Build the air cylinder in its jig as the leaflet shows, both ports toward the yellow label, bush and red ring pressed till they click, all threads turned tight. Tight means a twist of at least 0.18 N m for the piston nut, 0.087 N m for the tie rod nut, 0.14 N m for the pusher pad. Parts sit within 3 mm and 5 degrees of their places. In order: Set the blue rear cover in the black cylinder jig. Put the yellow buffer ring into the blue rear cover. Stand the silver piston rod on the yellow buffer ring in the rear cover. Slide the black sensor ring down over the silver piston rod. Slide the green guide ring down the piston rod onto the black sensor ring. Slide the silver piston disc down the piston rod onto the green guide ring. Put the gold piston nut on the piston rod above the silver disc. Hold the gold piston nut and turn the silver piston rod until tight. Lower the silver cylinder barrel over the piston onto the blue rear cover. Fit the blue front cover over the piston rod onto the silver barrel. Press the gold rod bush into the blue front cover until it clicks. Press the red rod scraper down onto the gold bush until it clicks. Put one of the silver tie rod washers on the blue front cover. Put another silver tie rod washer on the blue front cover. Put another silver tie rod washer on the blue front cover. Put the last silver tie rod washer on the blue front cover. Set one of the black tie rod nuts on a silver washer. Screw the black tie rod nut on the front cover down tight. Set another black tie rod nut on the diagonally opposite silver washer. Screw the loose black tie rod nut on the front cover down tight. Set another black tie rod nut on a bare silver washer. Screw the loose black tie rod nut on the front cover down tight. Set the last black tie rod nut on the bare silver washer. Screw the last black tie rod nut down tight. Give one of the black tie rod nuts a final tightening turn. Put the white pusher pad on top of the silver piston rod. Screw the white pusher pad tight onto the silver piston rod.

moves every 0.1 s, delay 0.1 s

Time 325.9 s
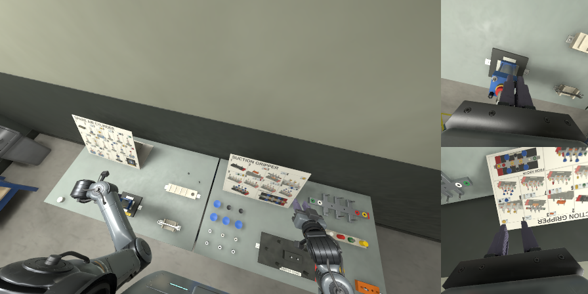C564 R581669265519571568403501526030e553634140 L357706277500600500596500471009e422650219 E515564

L503499497500558500500
L502499496500558500500
L501499496500559500500
L500499495500558500500
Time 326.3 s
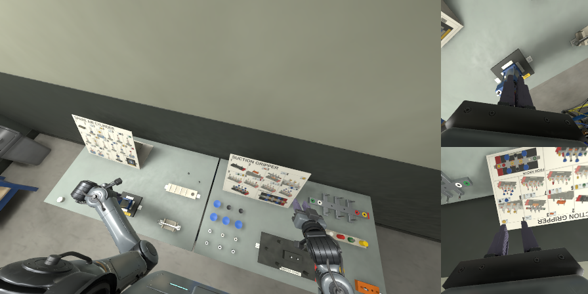C564 R581669265519571568403501526030e553634140 L359706275500600500537500407009e427650218 E515564

L499499495500558500500
L498499496500558500500
L497499497500558500500
L496499497500556500500
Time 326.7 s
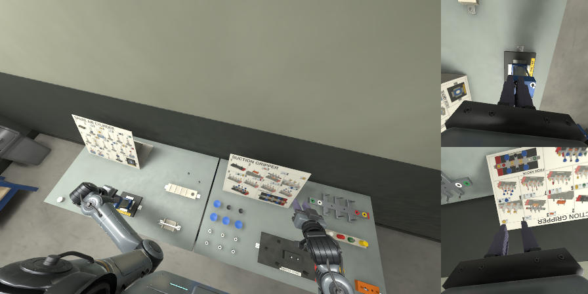C564 R581669265519571568403501526030e553634140 L359706273500600500450500413009e431650219 E515564

L497499498500536500500
L499499499500513500500
hold
hold
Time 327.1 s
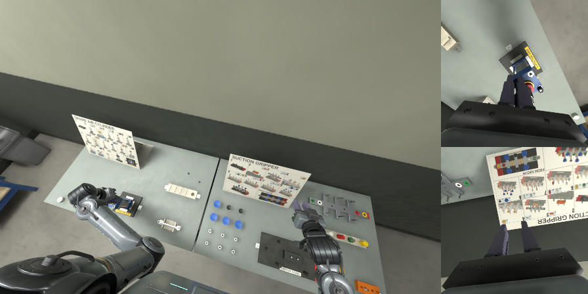C564 R581669265519571568403501526030e553634140 L358706272501600500412501452009e432650221 E515564

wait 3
L499498500
hold
hold
L500498500500500501504
hold
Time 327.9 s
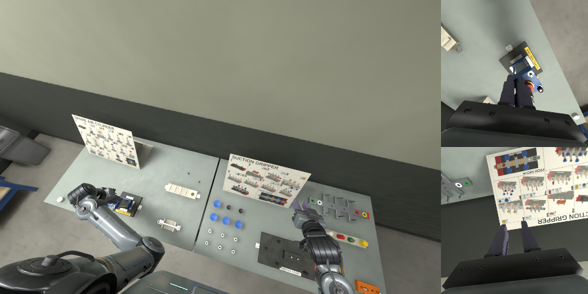C564 R581669265519571568403501526030e553634140 L358706272501600500412501452009e432650221 E515564

L499498500500500500500
hold
L501500500500497500500
L503501500500477500500
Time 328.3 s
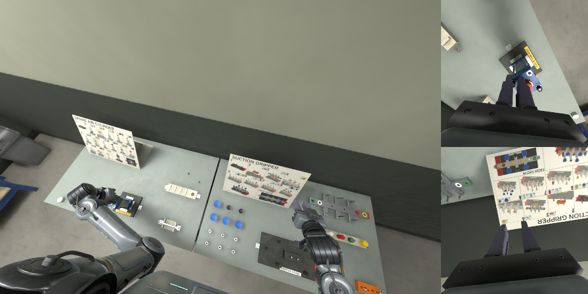C564 R581669265519571568403501526030e553634140 L358705272500600500413500451013e432650221 E515564

L505501501500455500500
L505500503500444500500
L503500505500441500500
L501500506500441500500
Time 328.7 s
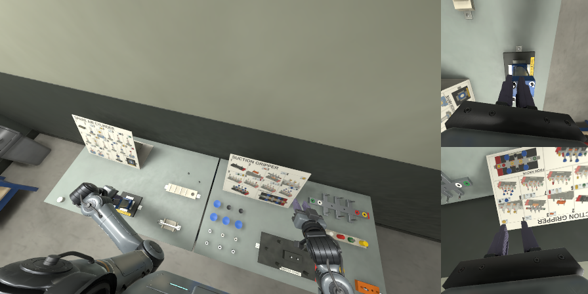C564 R581669265519571568403501526030e553634140 L360705273500600500463500407013e432650218 E515564

L500500506500442500500
L499500506500442500500
L497500505500442500500
L496500504500442500500
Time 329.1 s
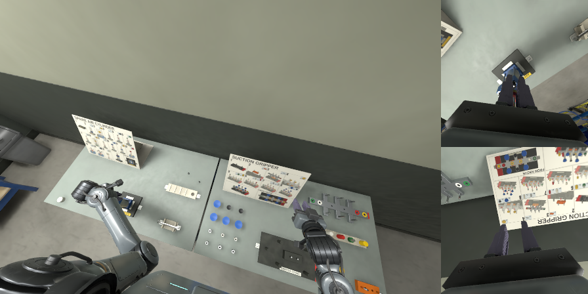C564 R581669265519571568403501526030e553634140 L359706276500600500549500413013e427650217 E515564

L496500504500441500500
L495500503500441500500e488499506
L494499501500442500500
L494499499500442500500
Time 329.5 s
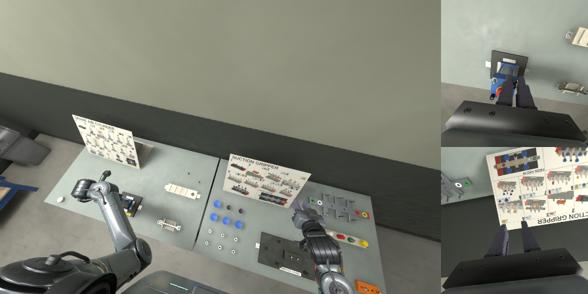C564 R581669265519571568403501526030e553634140 L357706277500600500599500485013e421650219 E515564

L495500497500444500495
L498500497500464500500
hold
hold
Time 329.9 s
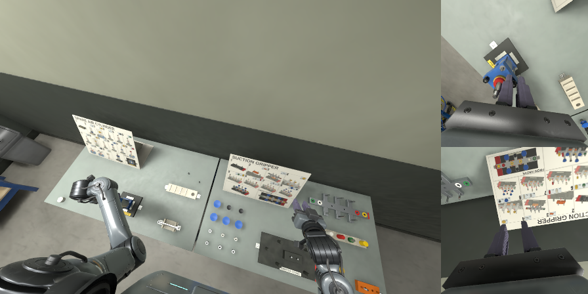C564 R581669265519571568403501526030e553634140 L356706277500600500588500548010e416649221 E515564

L499500500500503500500
L501500500500522500500
L503500501500546500497
L504500500500557500500
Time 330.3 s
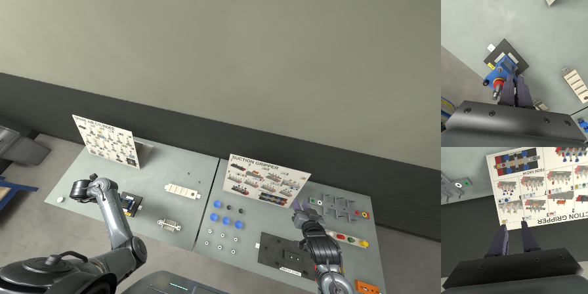C564 R581669265519571568403501526030e553634140 L356706277500600500597500526009e417649221 E515564

L504500499500559500500
L504500498500558500500
L503500497500558500500
L503500496500558500500
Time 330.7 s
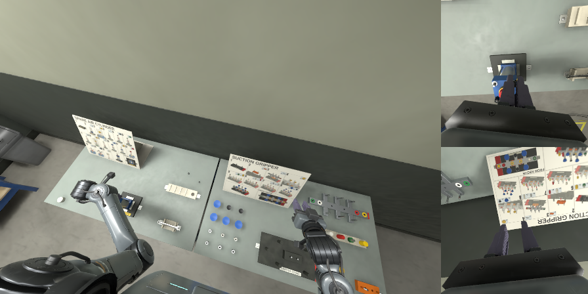C564 R581669265519571568403501526030e553634140 L358706276500600500581500441009e423650219 E515564

L502500496500559500500
L501500495500559500500
L500500495500558500500
L499500495500558500500
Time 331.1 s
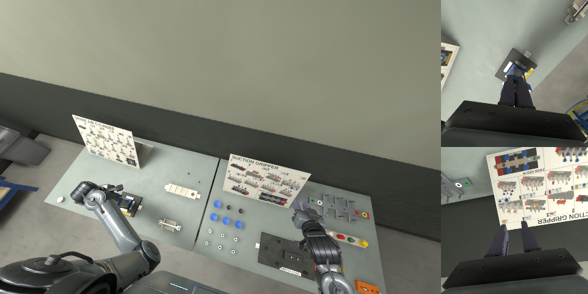C564 R581669265519571568403501526030e553634140 L359706275500600501504501400009e429650218 E515564

L498500495500559500500
L497500496500558500500
L497500496500555500504
L498500497500536500500
